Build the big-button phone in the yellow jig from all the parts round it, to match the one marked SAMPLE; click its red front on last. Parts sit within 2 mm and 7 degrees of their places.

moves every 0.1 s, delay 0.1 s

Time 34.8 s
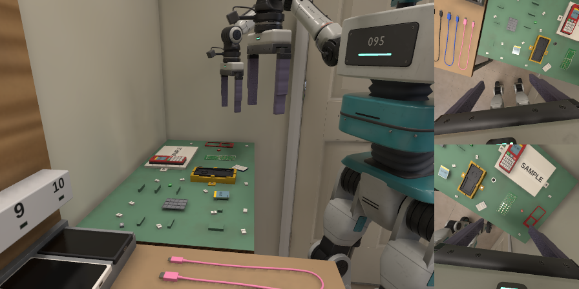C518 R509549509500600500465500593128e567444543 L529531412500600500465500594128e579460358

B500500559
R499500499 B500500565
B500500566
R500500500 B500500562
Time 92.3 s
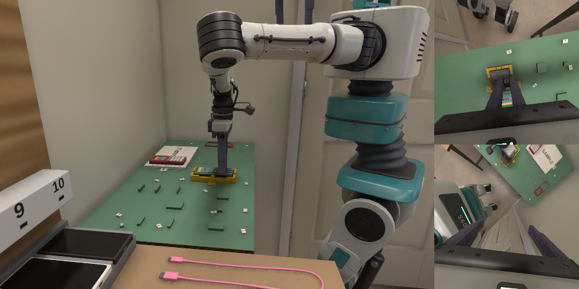C518 R566475506510599506454499589128e625427533 L504588455500600500484500401019e501493384

L507496458500495500500
L508499444500494500500
L510500436500493500500
L511500432499492500500
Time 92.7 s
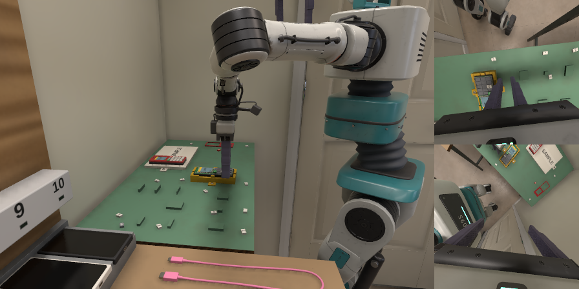C518 R566475506510599506454499589128e625427533 L507587431500600501494501400023e517496360

L511501431499492499500e571514444
L511501431499492499500e578516454
L511504434499492500500
L510508439499493500500
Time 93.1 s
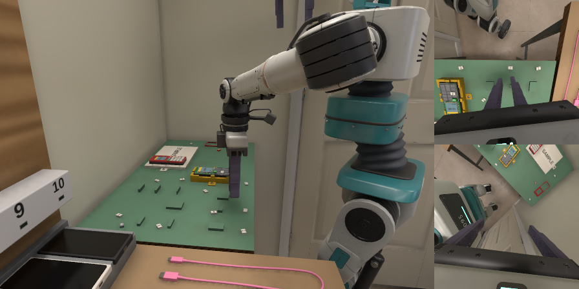C518 R566475506510599506454499589128e625427533 L511587404500600501505501400023e550502339

L507512453499495500500
L505514468499496500500e526499496
L502512483e510500499
L500509494e499501501
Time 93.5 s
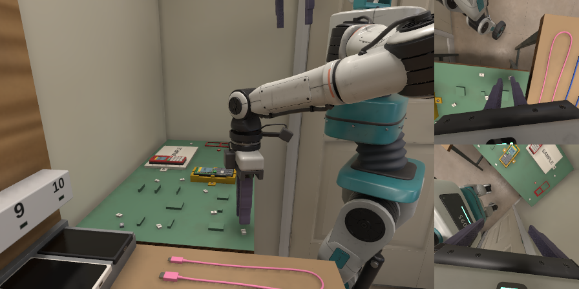C518 R566475506510599506454499589128e625427533 L514592386500600500513500401023e564501335

L500505499e497501501
hold
hold
hold
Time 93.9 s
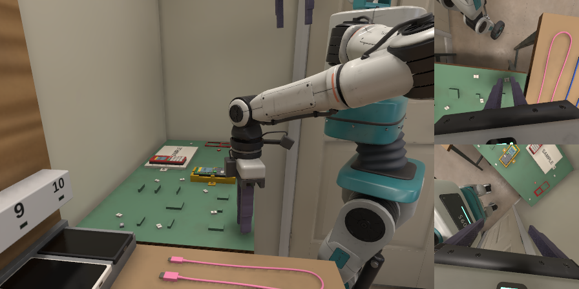C518 R566475506510599506454499589128e625427533 L514594385500600500512500401023e564501335

L499505500
L499509499500501500500
L499508500
L500504500500500500489
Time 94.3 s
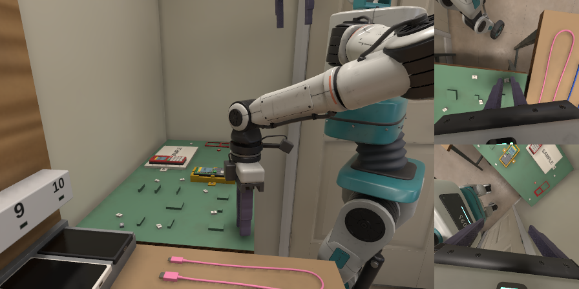C518 R566475506510599506454499589128e625427533 L514597385500600500512500401023e562501336

L499502500
L500501500500499500500
hold
hold
